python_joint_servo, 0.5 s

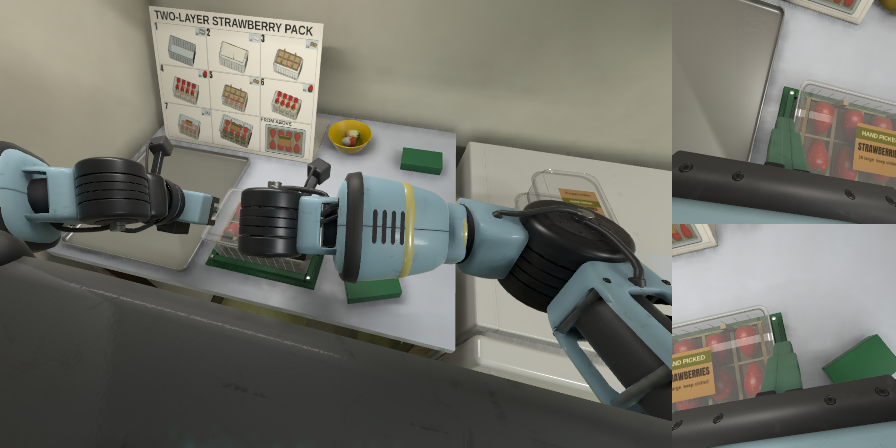R joints 90 -8 -90 96 40 -105 97, 418 116 88, 54 -6 -84, -1 -100 7, 0. L joints 95 80 -96 137 -137 64 71, 417 331 82, 54 -1 -84, 2 -100 2, 0. Torso joints 463. Base. Head 14 55. Camera 147 18 520, 56 14 -82, 24 -97 0
right.servo_j([1.574, -0.140, -1.566, 1.684, 0.692, -1.833, 1.698])
right.gripper.move(0.000)
left.servo_j([1.654, 1.396, -1.670, 2.396, -2.394, 1.110, 1.235])
left.gripper.move(0.000)
torso.move(0.463)
base.move(0.000, 0.000, 0.000)
head.move(0.244, 0.959)

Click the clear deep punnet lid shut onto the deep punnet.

right.servo_j([1.678, -0.107, -1.551, 1.759, 0.803, -1.839, 1.738])
left.servo_j([1.720, 1.462, -1.612, 2.423, -2.251, 1.120, 1.140])
